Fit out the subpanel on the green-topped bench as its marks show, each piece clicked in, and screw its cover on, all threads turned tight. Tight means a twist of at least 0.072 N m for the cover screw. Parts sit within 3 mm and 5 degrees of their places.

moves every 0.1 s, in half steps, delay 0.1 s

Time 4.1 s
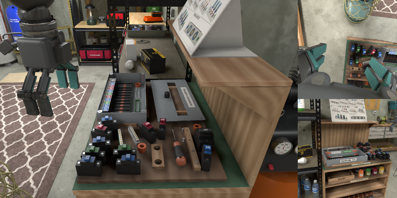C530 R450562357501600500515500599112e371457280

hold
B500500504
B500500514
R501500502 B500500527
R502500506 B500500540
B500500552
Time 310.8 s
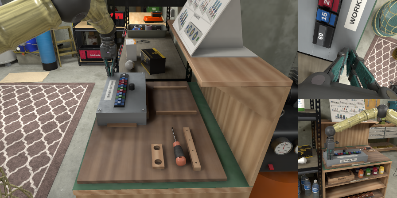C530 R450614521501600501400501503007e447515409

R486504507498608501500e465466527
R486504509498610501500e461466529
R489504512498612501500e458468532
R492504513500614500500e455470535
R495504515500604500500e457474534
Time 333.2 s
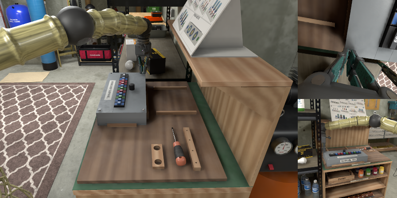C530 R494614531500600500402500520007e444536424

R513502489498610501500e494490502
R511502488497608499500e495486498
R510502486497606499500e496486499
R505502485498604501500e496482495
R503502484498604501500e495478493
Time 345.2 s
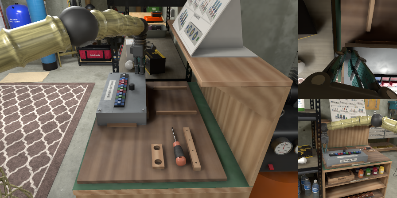C530 R489614527500600500487500401016e449535417

R502504489501416502500
R504504492501440502484
R501504497500472500500
R500504500500494500500
hold
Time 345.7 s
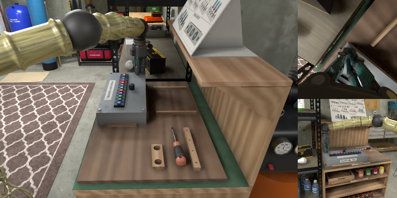C530 R489614525500600500541500409008e452537413

R499502503500512500500
R498502507500538500500
R498502511500568500500
R499502515500592500500
R502504516500604500500
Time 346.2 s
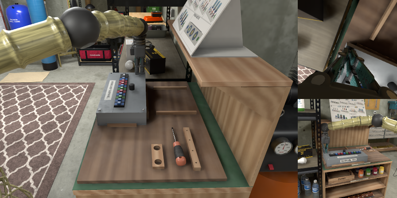C530 R489614526500600500516500401007e451535414

R505504515500608500500
R507504514500610500500e485500522
R510504511500610500500e487502522
R512504511499608498500e485502522
R515504505499610498500
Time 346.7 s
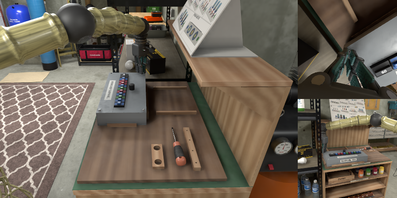C530 R491614530500600500420500441007e446534421

R516504503500610500500
R516504498500610500500
R516504497497610499500e488500513
R514504493497610499500e493498509
R513504489497610499500e493492505
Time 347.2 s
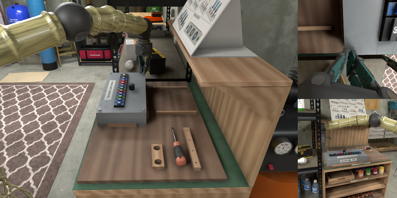C530 R495614531500600500407500537007e442533426

R511504488499610498500e496486501
R507504485498608501500
R505504483498608501500
R500504483498608501500
R498504484497606499500e493476498
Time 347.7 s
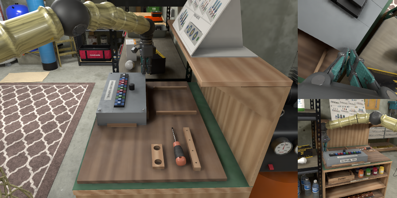C530 R498614528500600501482499598007e441529426

R495504485497606499500e491476499
R493504486498604501500e487472500
R489504487498606501500e484470503
R488504489498608501500e481470507
R484504491498608501500e478472510
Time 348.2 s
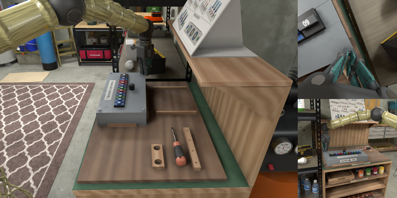C530 R496614524500600500572499569007e438521425

R483504495498610501500
R484504497498606501500
R485504499500592500500
R490504501500572500500
R494504502500542500500
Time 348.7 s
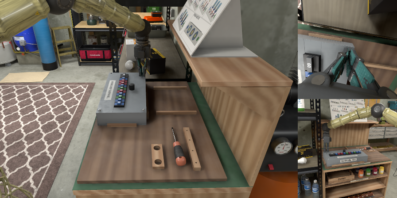C530 R493614523500600500599500485007e431514429

R498504501
hold
hold
R500504500501500502510
R500504500501500502509
hold
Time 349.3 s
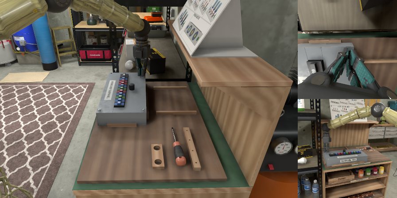C530 R492614523500600500596500472008e429513430

hold
R504504499498484501500e511508494
R508500499500458500500
R511500500500430500500e529518479
R513500502500406500500e536528477
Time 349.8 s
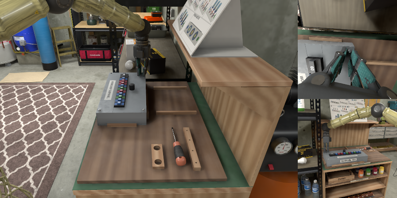C530 R493614523500600500599500485016e431514429

R514502504500394500500e535532479
R515500507501390502500
R512500511501390502500
R507500514502394499500
R507500514502396499500
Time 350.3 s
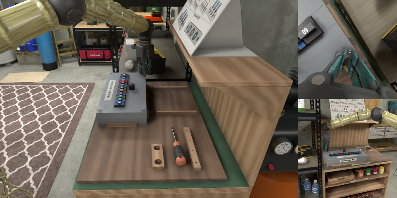C530 R496614524499600500569501572016e439522425

R505500513500396500500e513532500
R503500514500398500500e513532500
R499500515500396500500e507528502
R495500515500394500500e504524505
R491500516500392500500e503522503
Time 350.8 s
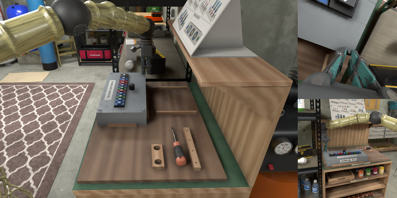C530 R498614528500600500479500598016e441530425

R489500512500392500500
R488500508500392500500
R486498507502392499500
R483500506503392501500e512508492
R484500503500392500500e512510487
